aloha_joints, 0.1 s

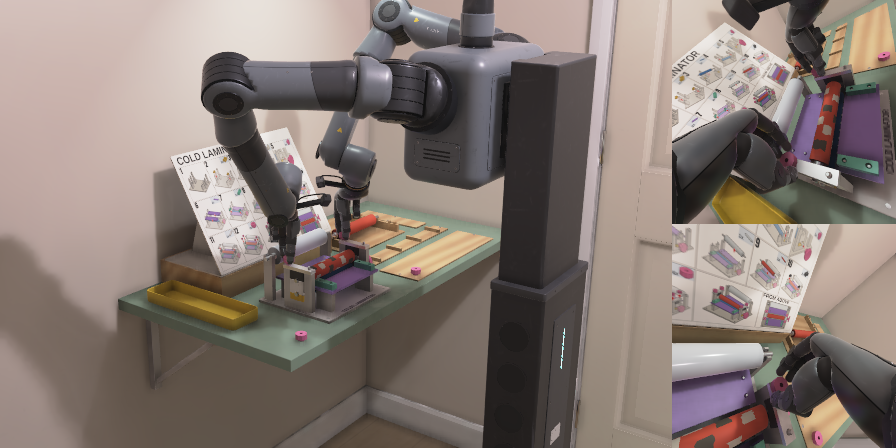R joints 107 27 -131 106 -111 62 -27, 446 -123 127, 0 0 -100, 70 -72 0, 24, tips 16 26 124, 25 66 125, 6 67 125, -14 43 56. L joints 84 63 -129 119 -8 -22 102, 446 88 127, 0 0 -100, -70 71 0, 22, tips 18 -27 123, 25 -67 125, 6 -65 123, -14 -43 56. Torso joints 760. Base. Camera -740 1518 799, 56 -77 -31, -80 -59 0
[1.463, 1.095, -2.259, 2.070, -0.148, -0.383, 1.778, 0.23, 0.018, -0.027, 0.123, 0.025, -0.067, 0.125, 0.006, -0.065, 0.123, -0.014, -0.043, 0.056, 1.866, 0.464, -2.293, 1.846, -1.930, 1.086, -0.464, 0.25, 0.016, 0.026, 0.124, 0.025, 0.066, 0.125, 0.006, 0.067, 0.125, -0.014, 0.043, 0.056, 0.760, 0.000, 0.000, 0.000]

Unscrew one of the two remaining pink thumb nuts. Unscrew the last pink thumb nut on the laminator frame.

[1.459, 1.086, -2.215, 1.893, -0.279, 0.076, 1.542, 0.34, 0.017, -0.022, 0.123, 0.025, -0.071, 0.125, 0.006, -0.070, 0.124, -0.014, -0.042, 0.061, 1.775, 0.468, -2.221, 1.668, -1.648, 1.242, -0.348, 0.34, 0.016, 0.021, 0.123, 0.026, 0.071, 0.125, 0.006, 0.071, 0.124, -0.014, 0.042, 0.061, 0.760, 0.000, 0.000, 0.000]
